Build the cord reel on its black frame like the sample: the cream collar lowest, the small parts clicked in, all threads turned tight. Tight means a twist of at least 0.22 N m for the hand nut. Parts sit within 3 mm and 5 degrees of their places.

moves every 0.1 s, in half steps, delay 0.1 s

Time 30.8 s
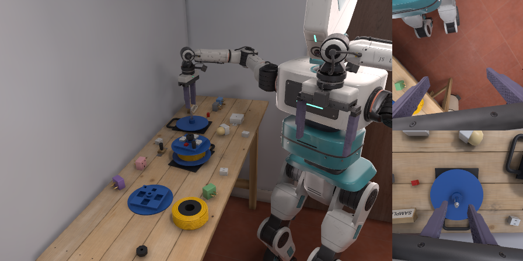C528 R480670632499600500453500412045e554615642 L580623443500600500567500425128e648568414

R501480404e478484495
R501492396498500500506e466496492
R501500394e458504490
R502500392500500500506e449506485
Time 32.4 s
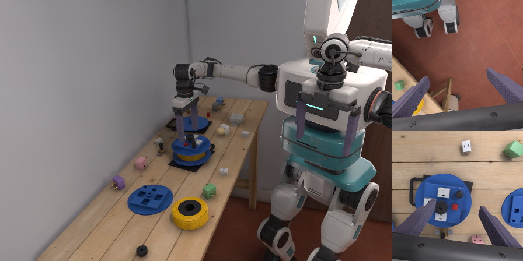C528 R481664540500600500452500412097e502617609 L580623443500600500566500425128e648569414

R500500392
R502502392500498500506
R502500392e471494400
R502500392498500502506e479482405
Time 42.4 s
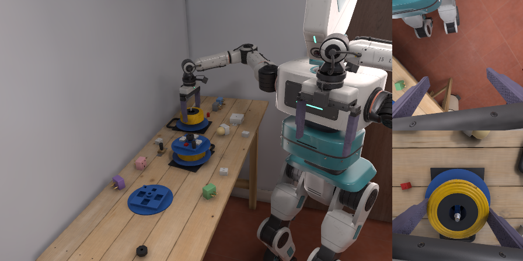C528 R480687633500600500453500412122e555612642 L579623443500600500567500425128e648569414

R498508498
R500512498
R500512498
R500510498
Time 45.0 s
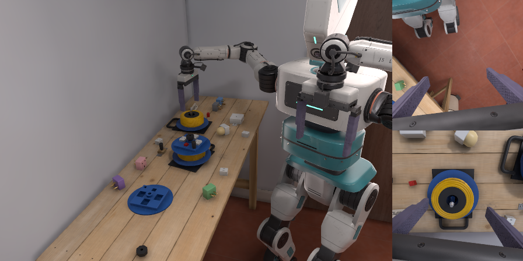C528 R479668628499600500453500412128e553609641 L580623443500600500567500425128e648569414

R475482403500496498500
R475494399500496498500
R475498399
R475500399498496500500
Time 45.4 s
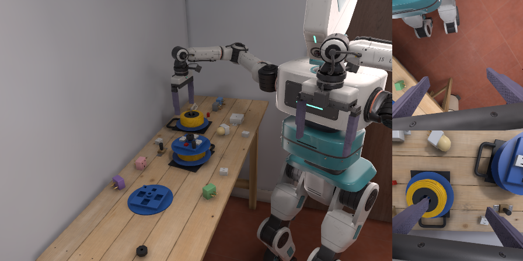C528 R474664609500600501455501411128e542609639 L580623443500600500567500425128e648569414

R475500397
R473500397498496500500
R473500399
R475500399500496502500
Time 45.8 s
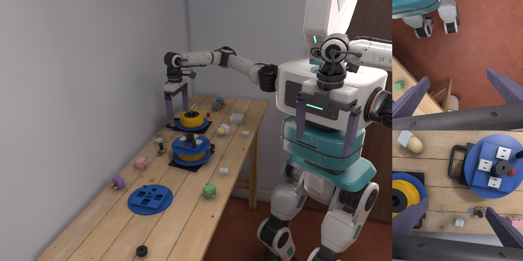C528 R468664583500600500458500409128e526611631 L580623443500600500567500425128e648569414

R475500399
R475500399500496500500
R473500399
R473500399498498500500e440514427
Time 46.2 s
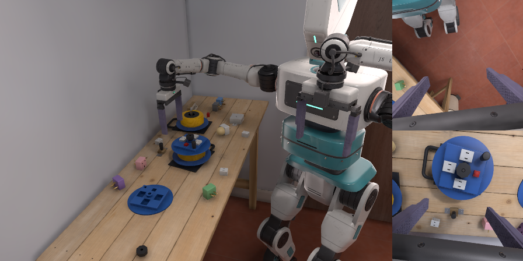C528 R462664560500600501460501408128e510615618 L580623443500600500566500425128e648569414

R475500399498496502500e448506425
R475500399500496502500
R475500399500496502500
R473500399
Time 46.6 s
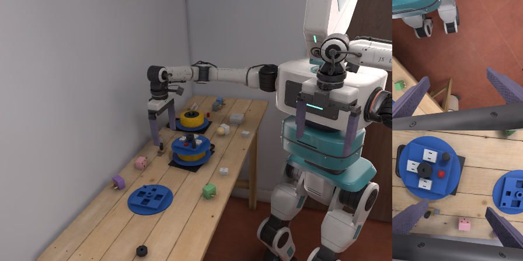C528 R456664538500600501462501407128e497618600 L580623443500600500567500425128e648569414

R473502399498496500500
R475504399
R475508401500496502500
R475516401
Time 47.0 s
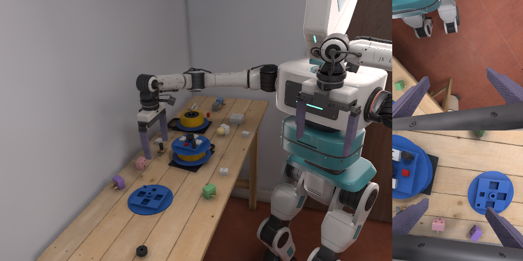C528 R451665515501600500464501407128e490619578 L580623443500600500566500425128e648568414

R475526407498496502500
R478534417
R481540435500498502500
R486542453
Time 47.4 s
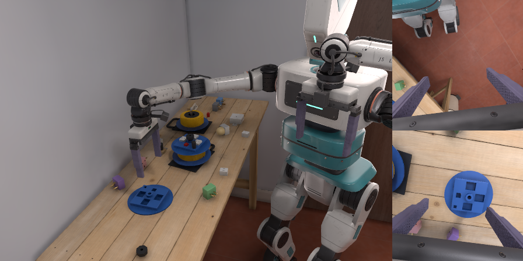C528 R446670497501600500467501406128e490618556 L580623443500600500566500425128e648568414

R490546467
R491550478498498502500
R495550486
R498548494
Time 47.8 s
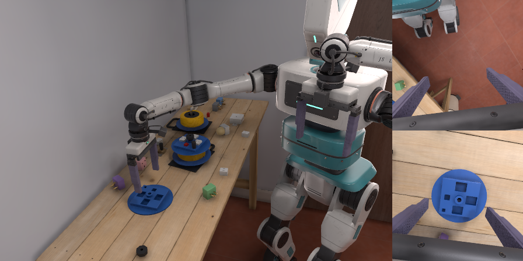C528 R444682488500600500468500405128e492621546 L580623443500600500566500425128e648568414

R498534498
hold
R500502500
hold
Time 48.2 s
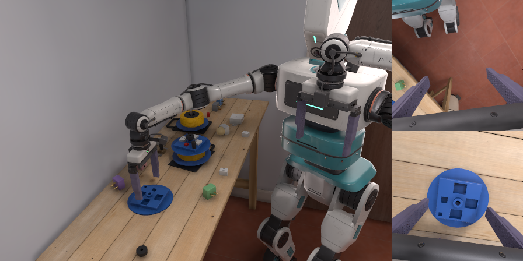C528 R444687488500600500468500405128e492624545 L580623443500600500566500425128e648569414

hold
R500516500
R500534500
R502544500
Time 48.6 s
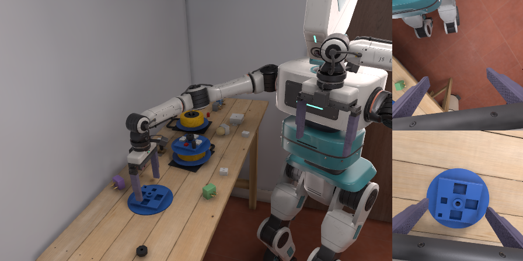C528 R444690488500600500468500405128e492625545 L580623443500600500567500425128e648569414

R502544498
R500538500
R498530500
R500516500
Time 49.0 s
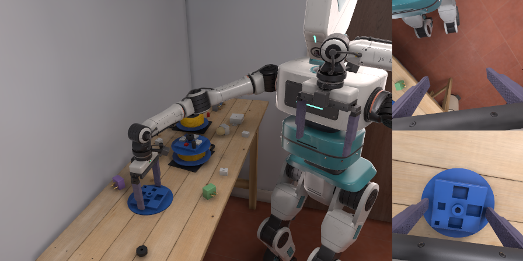C528 R444699488500600500468500405128e493629545 L580623443500600500567500425128e648569414

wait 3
R500500500500500500460
R500500500500500500460
R500500500500500500460
hold
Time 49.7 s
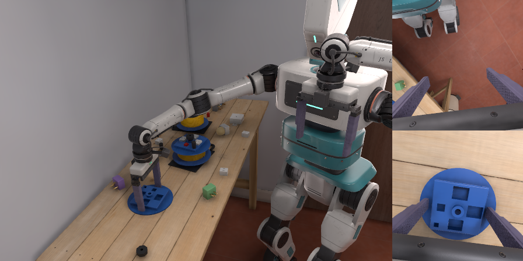C528 R444700488500600500468500405128e493630545 L580623443500600500566500425128e648569414

R500500500500500500460
R500500500500500500490
R500484500500500500490
R500458500500500500490
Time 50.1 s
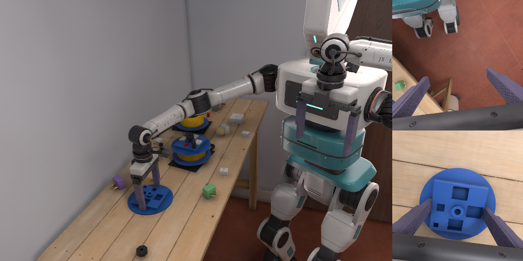C528 R444700488500600500468500405112e493630545 L580623443500600500566500425128e648569414

R500430500
R500406502500502500500
R503398516500506500500
R510404535500510500500
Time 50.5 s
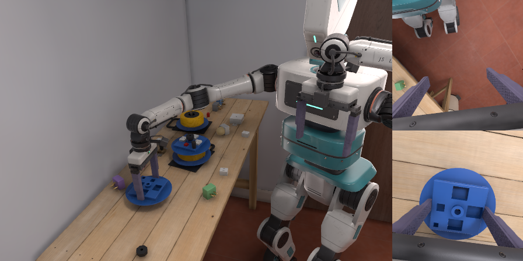C528 R444686488500600500467500405112e492624546 L579623443500600500567500425128e648569414

R515420559500516498500
R520440579500524498500
R523458591500528498500
R525476597500530498500
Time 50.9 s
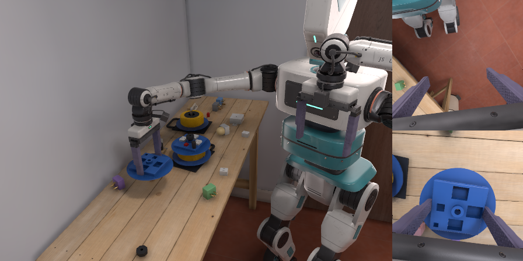C528 R447668500499600500456499410112e489618560 L580623443500600500566500425128e648569414

R525488601500530498500
R527496603502532498500
R527500603500532498500
R527502601500532498500
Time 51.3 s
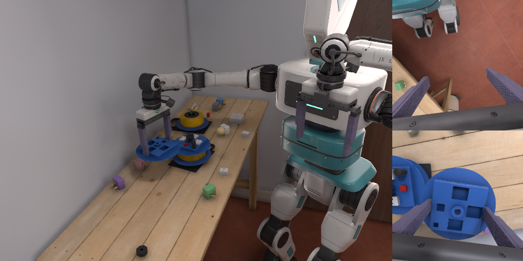C528 R452665522499600500436499423112e491619583 L579623443500600500566500425128e648569414

R525500601500532498500
R525500603500532498500
R527500603500530498500
R527500601502530498500
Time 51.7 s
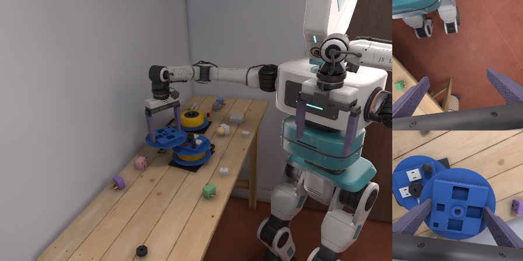C528 R458665545499600499419499441112e500618605 L579623443500600500567500425128e648569414

R525500601502532500500
R525500601500532500500
R525498601500530498500
R527498601500530498500
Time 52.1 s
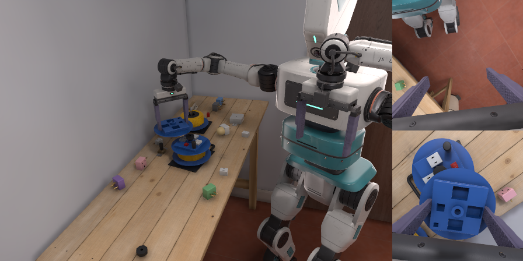C528 R463665565499600500409499460112e514614622 L579623443500600500567500425128e648569414

R525498601500532500500e572486550
R525498601502532500500e574486544
R525500601502530500500e570484536
R527500603502530498500e567488529
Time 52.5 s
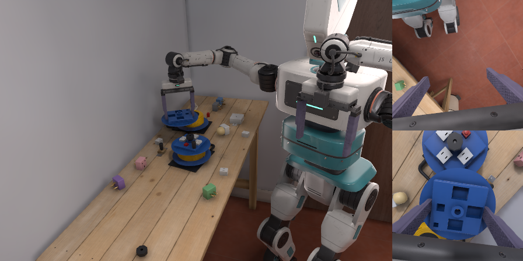C528 R469665588499600499401499483112e531610634 L580623443500600500567500425128e648569414

R525498601500530500500
R525500601500532500500
R525502599500532500500
R523504595502528500500
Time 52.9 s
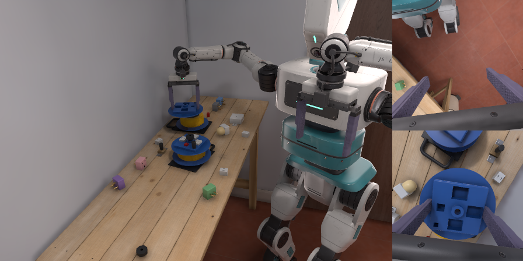C528 R475665613500600499400500510112e546607640 L580623443500600500566500425128e648569414

R522506583502524500500e538500508
R517506565502520500500
R512510547500514500500
R508516532500510500500
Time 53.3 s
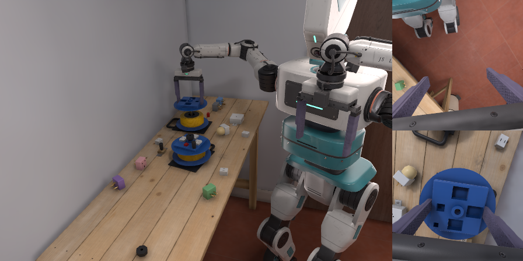C528 R480667632500600500404500529112e555607641 L580623443500600500566500425128e648569414

R505514518500506500500
R502506506
R500500502
hold
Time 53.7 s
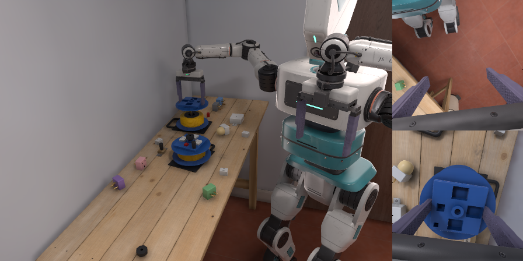C528 R481670637500600499406500534112e557607642 L580623443500600500567500425128e648569414

hold
R497498488
R493500480500502500500
R493504482
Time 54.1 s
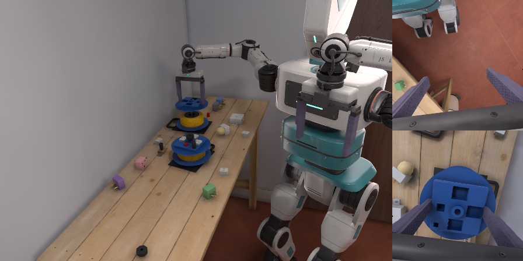C528 R481670635500600500406500534112e556607642 L580623443500600500567500425128e648569414

R497508488
R498516494
R500522498
R500524500
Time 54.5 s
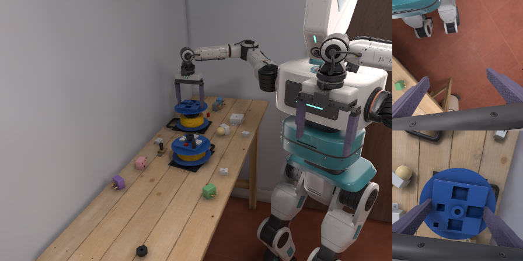C528 R480672633500600500406500534112e555607641 L580623443500600500566500425128e648569414

R500524502
R500524500
R500524500e496508500
R500524500e496510500
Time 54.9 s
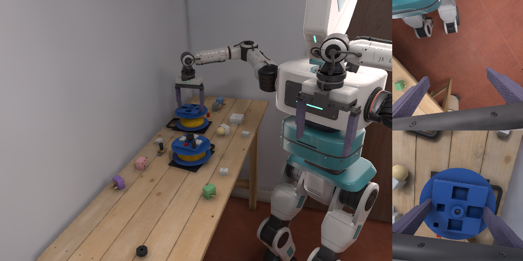C528 R480678633500600499406500534112e555607642 L580623443500600500567500425128e648569414

R500522500e496506500
R502512500e496502500
Re498500500
R500500500
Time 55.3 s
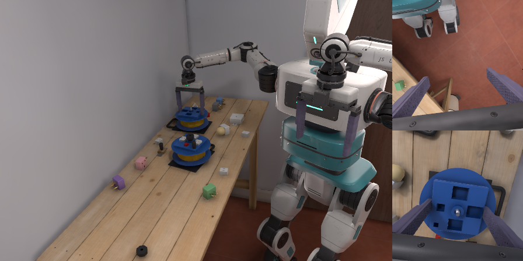C528 R480682633500600500406500534112e555609642 L580623443500600500566500425128e648569414

hold
R500502500500500500514
hold
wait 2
R500496500
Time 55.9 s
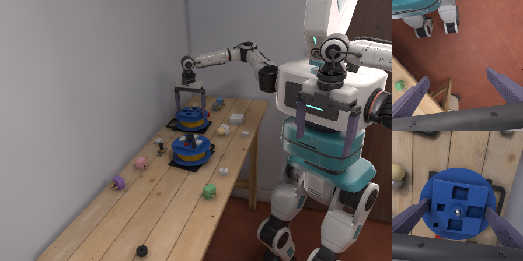C528 R480683633500600500406500534126e555609642 L580623443500600500566500425128e648569414

R500472500
R498446498500502500492
R489434485e486492497
R474436469500504500475e468498494
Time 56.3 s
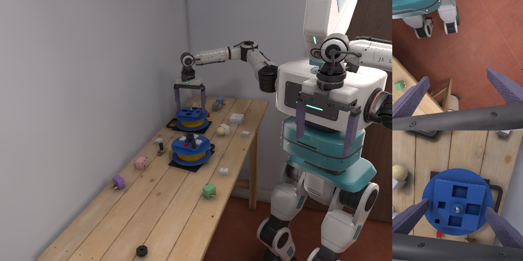C528 R480676633500600500406500535126e555607641 L580623443500600500567500425128e648569414

R455452448500506500500e443496487
R440468429500508498476e425504480
R432484418500510498500
R430496418500510500482
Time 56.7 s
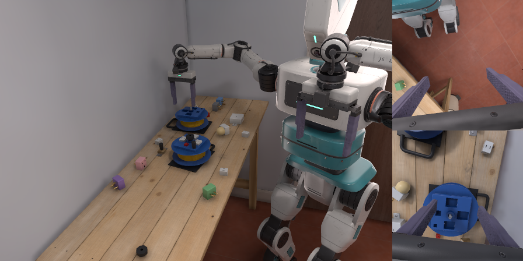C528 R471665622500600500408500539083e543607639 L580623443500600500566500425128e648568414

R432506420500510502500
R434512421500510502486
R438526427500510500500
R445540435500508500494
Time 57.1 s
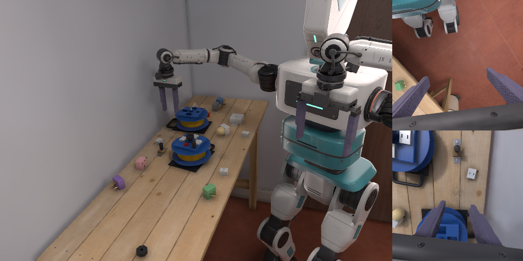C528 R455666604500600500411500546050e524610630 L580623443500600500566500425128e648568414

R458546454500506502500
R473548471
R485550481500502502500
R489552487
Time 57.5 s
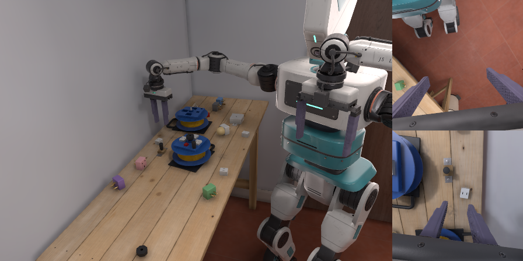C528 R446674593501600500414501550044e514614623 L579623443500600500566500425128e648568414

R494550496
R498544500500500500497
R500524500
hold
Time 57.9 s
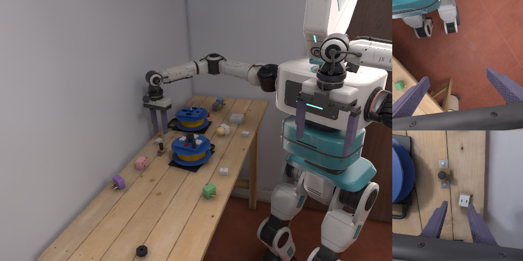C528 R444685591500600500414500551044e513615621 L580623443500600500566500425128e648568414

hold
hold
R500500500
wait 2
R484506505
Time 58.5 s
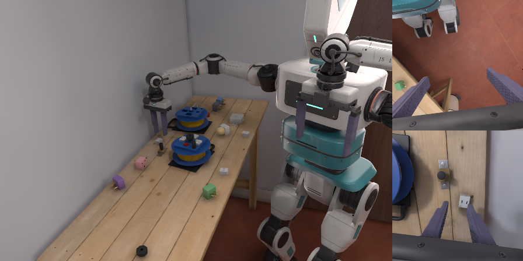C528 R444687591500600500414500551041e513615621 L580623443500600500567500425128e648568414

R472516509500498500500
R478528507
R492536504
R498538502
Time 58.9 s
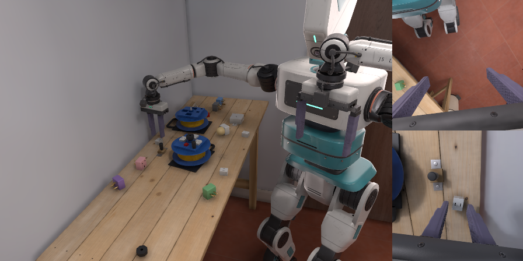C528 R440692593501600500414501550041e510617618 L579623443500600500566500425128e648568414

R500534500
R500522498
hold
hold
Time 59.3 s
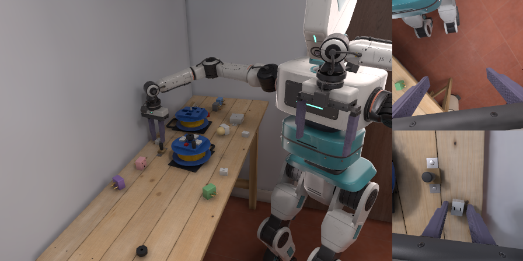C528 R440698592500600500414500550041e509618618 L579623443500600500566500425128e648568414

hold
R500500502500500502460
R500500502500500500460
R500500500500500500460
R500500498500500500471
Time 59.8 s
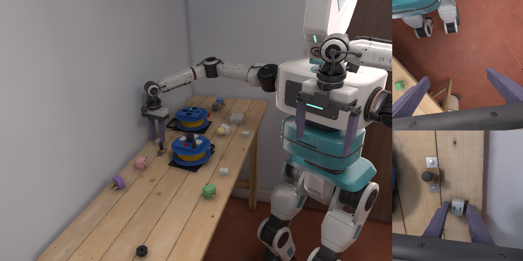C528 R440698593500600500414500550040e510618618 L580623443500600500566500425128e648568414

hold
hold
R500484500
R500456500
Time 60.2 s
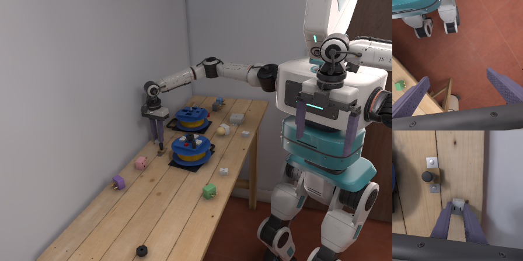C528 R440698593500600500414500550025e510618618 L580623443500600500566500425128e648568414

R500428500
R502408502500502500500
R509398512500512500500
R521400527500524500500
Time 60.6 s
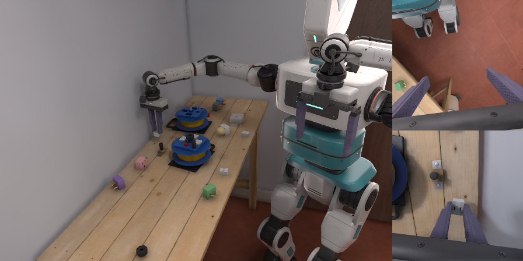C528 R440683593500600500414500551025e511616619 L580623443500600500567500425128e648568414

R534416546500542498500
R547440566500560498500e542486538
R554464579500570500500e558488547
R560484585500576500500
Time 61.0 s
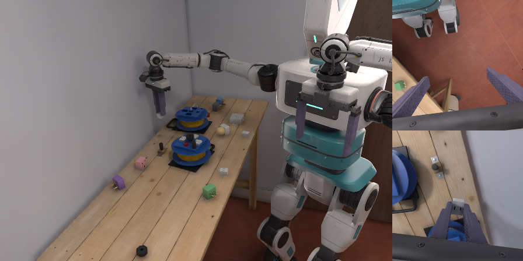C528 R447665603500600500434500575025e518613625 L580624443500600500567500425128e648569414

R562496585500580498500
R562502585500580498500
R558506581500576500500e568490532
R554512575500568500500e563496525
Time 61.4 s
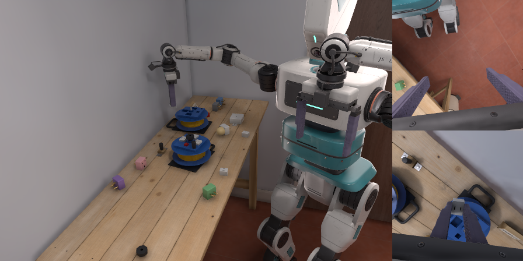C528 R461663622500600500488500599025e534609635 L580623443500600500566500425128e648569414

R543520560500554500500
R530528542500538498500
R517532525500522498500
R505538510500510500500
